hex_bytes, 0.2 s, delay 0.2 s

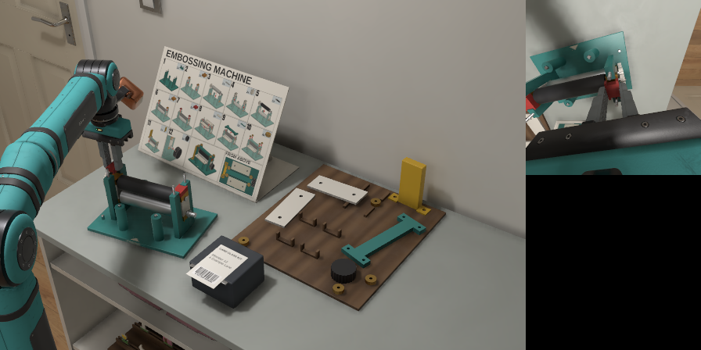R -386 958 1413, 0 100 0, -91 0 42, 21. Base. Camera 1117, -2 58 81, 100 3 0

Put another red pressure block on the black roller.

7FB800851800800800FFF800800800
